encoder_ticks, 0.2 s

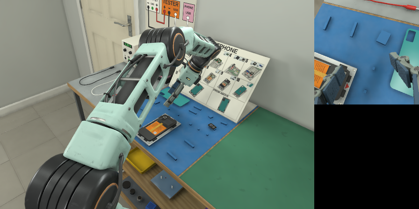R joints 7 67 -15 50 -137 -79 -121, 679 -12 82, -2 51 -86, 100 4 0, 92. Torso joints 405. Base. Camera -120 -171 647, 77 21 -60, 26 -96 0
2129,2805,1880,2615,495,1150,670,92,405,0,0,2048

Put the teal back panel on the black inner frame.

2149,2817,1888,2607,542,1179,728,92,405,0,0,2048
